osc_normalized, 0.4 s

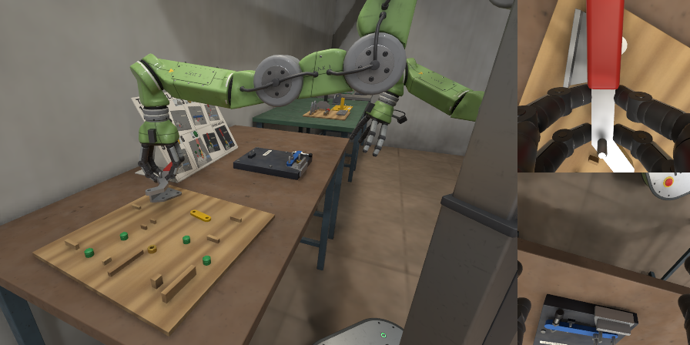R 371 -97 112, 15 31 -94, -91 42 -1, 126, tips 18 -74 147, 18 74 147, -18 74 147, -18 -74 147. L 393 571 94, 0 1 -100, -43 -90 -1, 12, tips 18 13 146, 18 -15 146, -18 -15 146, -18 13 145. Base. Camera -330 617 391, 84 -38 -39, -40 -91 1

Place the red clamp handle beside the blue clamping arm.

[0.000, 0.000, 0.000, 0.000, 0.000, 0.000, -1.00, 0.000, 0.000, 0.000, 0.000, 0.000, 0.000, 0.000, 0.000, 0.000, 0.000, 0.000, 0.000, 0.169, -0.455, -0.009, 0.002, -0.014, 0.336, 1.00, 0.000, 0.000, 0.000, 0.000, 0.000, 0.000, 0.000, 0.000, 0.000, 0.000, 0.000, 0.000, 0.000, 0.000, 0.000]
